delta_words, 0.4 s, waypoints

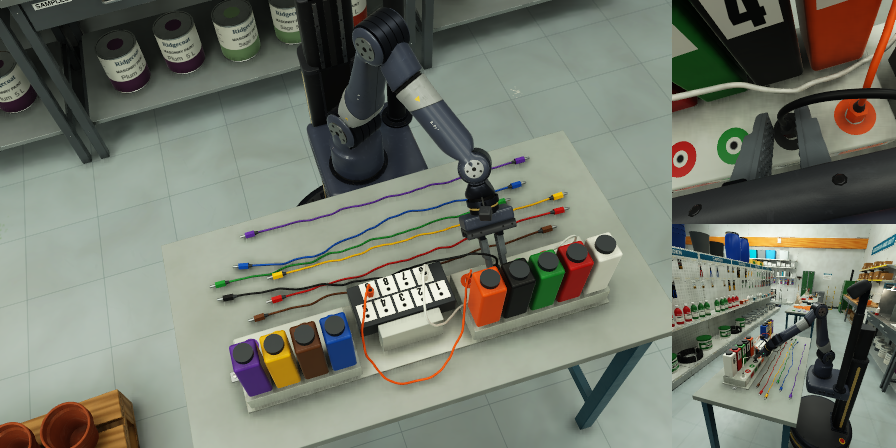R 226 1345 753, 19 71 -68, -96 -1 -27, 21. Base. Camera 1443, -8 83 54, 100 10 0

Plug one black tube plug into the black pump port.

R up 4 near 2 tipaway 0 B500500500
